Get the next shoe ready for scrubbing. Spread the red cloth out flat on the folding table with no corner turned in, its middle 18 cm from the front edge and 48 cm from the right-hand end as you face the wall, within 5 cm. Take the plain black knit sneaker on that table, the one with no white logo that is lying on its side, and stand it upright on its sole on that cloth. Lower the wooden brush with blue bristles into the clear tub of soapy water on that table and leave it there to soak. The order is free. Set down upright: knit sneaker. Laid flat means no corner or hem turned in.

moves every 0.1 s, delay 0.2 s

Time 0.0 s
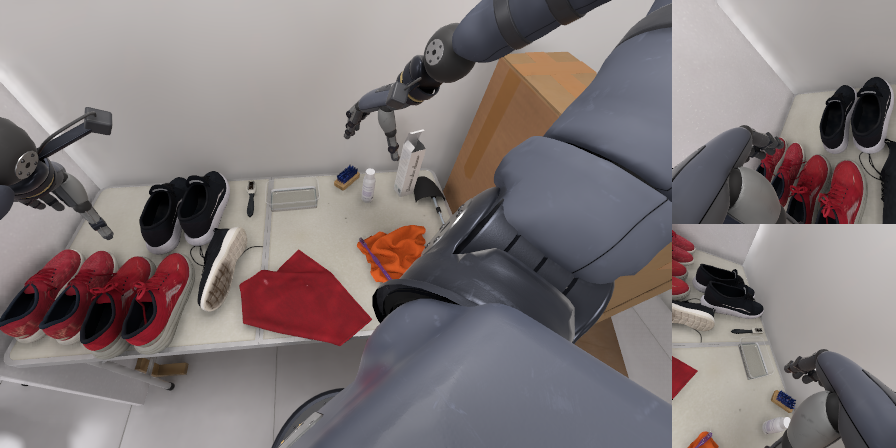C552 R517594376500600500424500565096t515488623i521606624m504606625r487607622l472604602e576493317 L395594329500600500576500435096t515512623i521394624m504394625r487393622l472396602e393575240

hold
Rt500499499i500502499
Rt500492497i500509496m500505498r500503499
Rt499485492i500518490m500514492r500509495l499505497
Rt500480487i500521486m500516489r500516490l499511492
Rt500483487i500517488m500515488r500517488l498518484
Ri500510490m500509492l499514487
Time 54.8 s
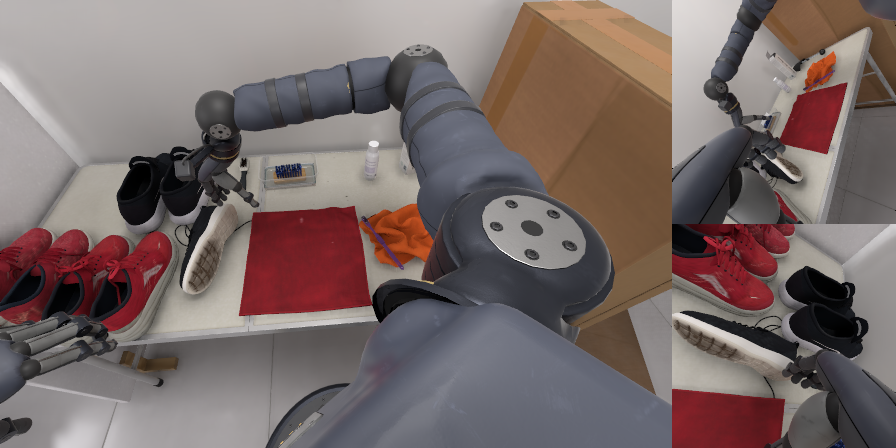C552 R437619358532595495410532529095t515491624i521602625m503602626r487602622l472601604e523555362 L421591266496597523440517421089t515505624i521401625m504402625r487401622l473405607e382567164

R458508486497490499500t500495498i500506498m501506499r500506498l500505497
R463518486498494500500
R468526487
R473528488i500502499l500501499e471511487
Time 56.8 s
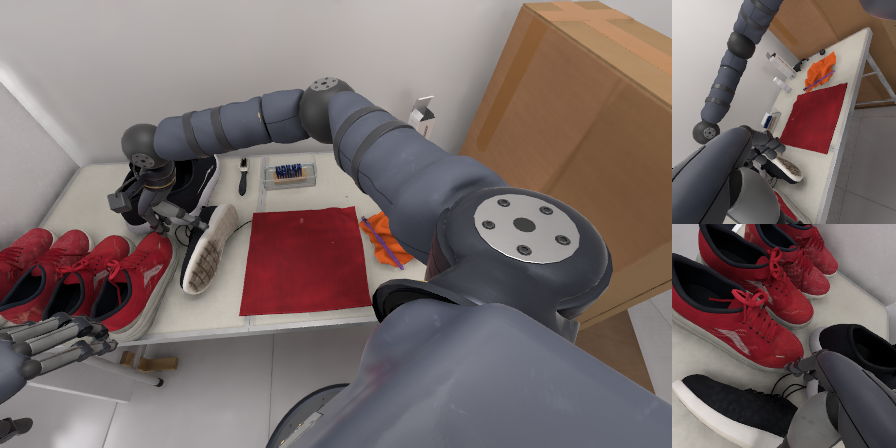C552 R414636348534594495407535513096t515485622i521605624m504609624r487610620l472605602e497564354 L421592266496597524440517421089t515505624i521401625m504402625r487401622l473405607e382567164

R510527498
R509523498l500499500
R506516499
hold
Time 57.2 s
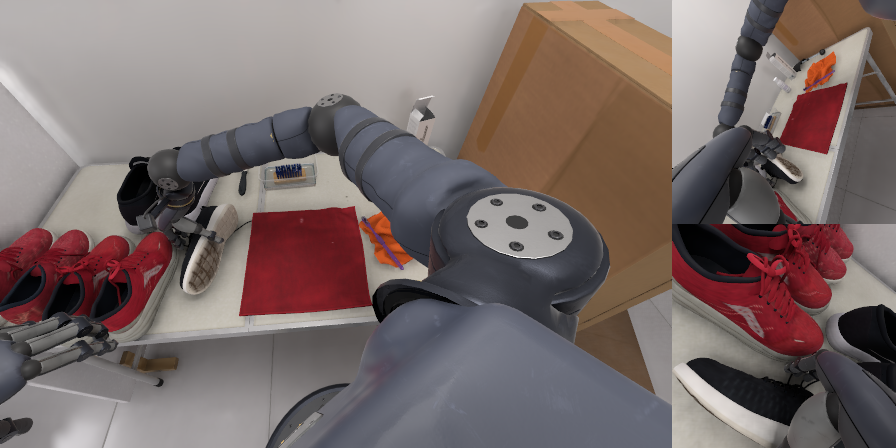C552 R417647348534594495407535513096t515485622i521606624m504609624r487610620l472607600e500570354 L421592266496597523440517421089t515505624i521401625m504402625r487401622l473405607e382567164

hold
R500500500l500501500
hold
Rt500506502i500494501m500494501r500496502l500496503
Rt500501500i500487501m500487501r500489502l501489506
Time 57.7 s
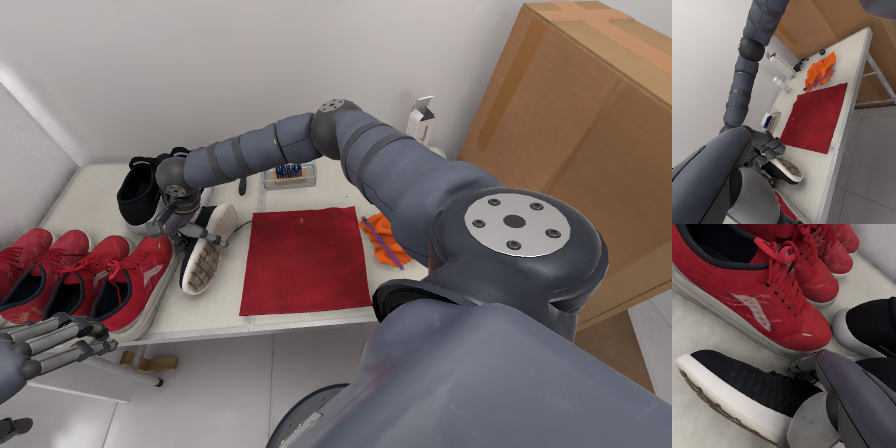C552 R418648348534594495407535513096t515485622i521606624m504609624r487610620l472607600e500571354 L421592266496597523440517421089t515505624i521401625m504402625r487401622l473405607e382567164

Rr500489501
Ri500493499m500488500r500488500
Rt500499500i500492499m500488500r500488500
Rt500499500i500488500m500488500r500487500l500498501
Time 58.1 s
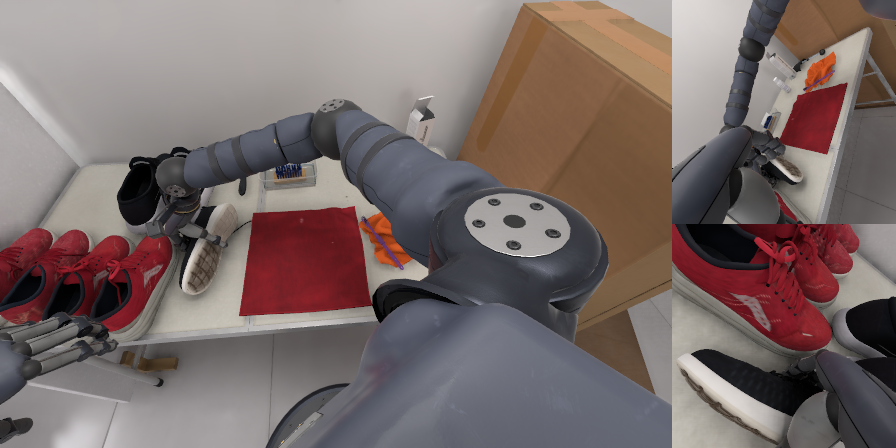C552 R418648348534594495407535513094t515486622i521592626m504597625r487600621l472598606e500571354 L421592266496597523440517421089t515505624i521401625m504402625r487401622l473405607e382567164

Ri500488500m500488500r500487500l500491503
Ri500488500m499488500r501501500l500483503
Ri500495500m499492500l500482502
Rt499511503m500498499r501498500l500497501
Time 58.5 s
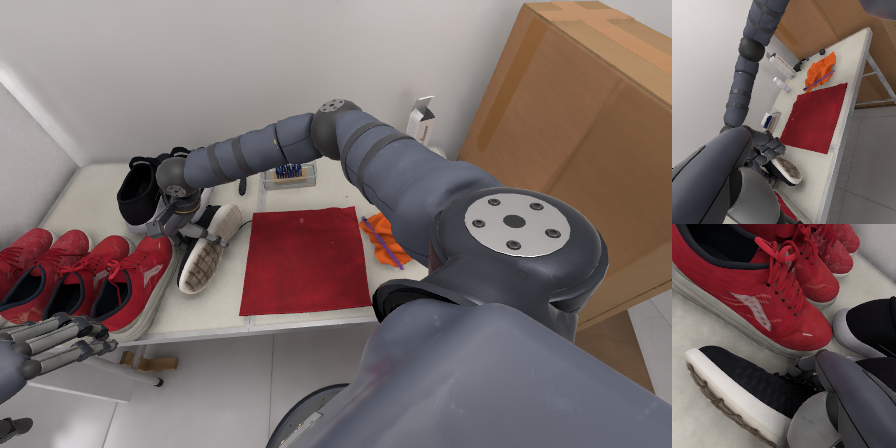C552 R418648348534594495407535513082t516484621i521580626m504582626r487590621l472589609e500571354 L421592266496597523440517421089t515505624i521401625m504402625r487401622l473405607e382567164

Rt498526506i500491499m501496499r500497500l501497501
Rt499540506i500484497m501493498r500495500l502496501
Rt499539504i500481496m500490498r500495500l502497501
Rt499540502i499477495m500485497r500495500
